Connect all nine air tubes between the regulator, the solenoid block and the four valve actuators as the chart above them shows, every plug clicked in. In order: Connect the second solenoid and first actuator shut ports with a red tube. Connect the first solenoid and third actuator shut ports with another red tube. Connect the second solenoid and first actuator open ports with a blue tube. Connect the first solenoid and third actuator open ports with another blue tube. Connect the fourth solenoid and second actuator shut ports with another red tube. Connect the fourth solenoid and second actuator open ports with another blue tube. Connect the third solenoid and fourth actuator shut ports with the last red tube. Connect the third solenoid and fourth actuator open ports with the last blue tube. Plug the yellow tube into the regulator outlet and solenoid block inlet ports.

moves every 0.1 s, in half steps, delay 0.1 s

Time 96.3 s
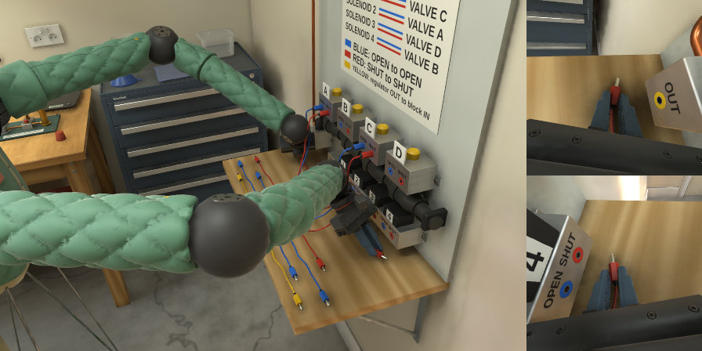C533 R554686446549576458426511433013e475595363 L515687572508576564600493495013e407588587

R465420492 L466420486500500500500e487468511
R451402491500498500500 L456404479500502500500e480456516
R437402489500492500500 L444402477500510502500e470448522
R427412487500484502500 L433410472501518502500
R417428485498478501500 L423426468501524502500
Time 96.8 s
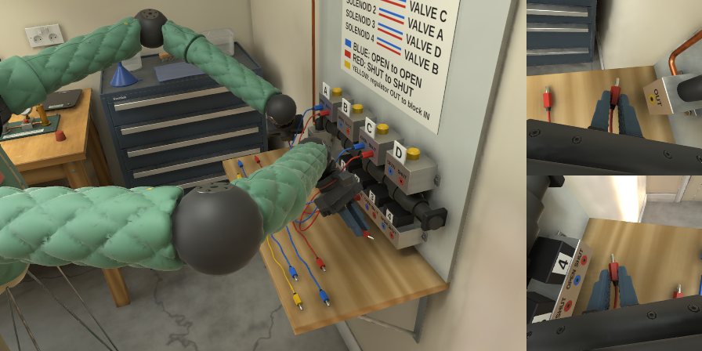C533 R543667444551576460429511430013e473584354 L505667568512577563599493490013e399577593

R411434484498474501500 L420434465501530502500e448464537
R409440483495470503500 L421438461501534502500e449464533
R414440482495466503500 L427438452499536504500e452464528
R426450483495466503500 L448440443499536504500
R442458484497464503500 L470442434501538502500
